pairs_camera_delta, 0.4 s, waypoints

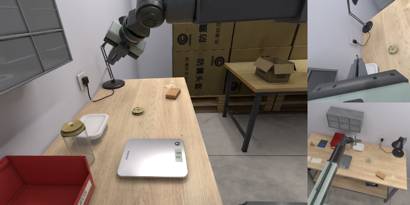R -150 -153 577, -56 25 79, 81 39 45, 5. Camera 439, -6 -88 -47

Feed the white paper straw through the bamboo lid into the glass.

position x=-41 y=+16 z=-71 rotation rx=+21.0 ry=-16.4 rz=-21.8 grip=+2
